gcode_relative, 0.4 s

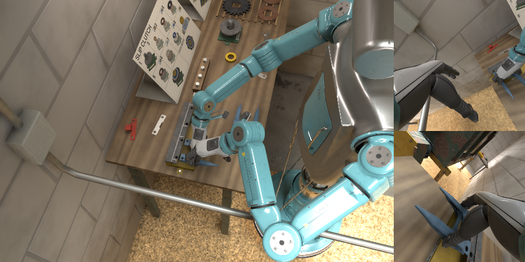R 502 -11 913, 10 -2 -100, 21 98 0, 89, tips 16 -4 125, 21 100 125, 4 99 126. L 451 135 1170, 0 0 -100, -100 0 0, 96, tips 15 12 123, 21 -106 124, 4 -106 125. Base. Camera 420 629 2256, 6 -48 -88, -100 -3 -5

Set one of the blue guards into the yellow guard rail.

T1 G91 G1 X9.5 Y-2.5 Z-1.8 A-0.2 B-1.3 C0.0 S74.0
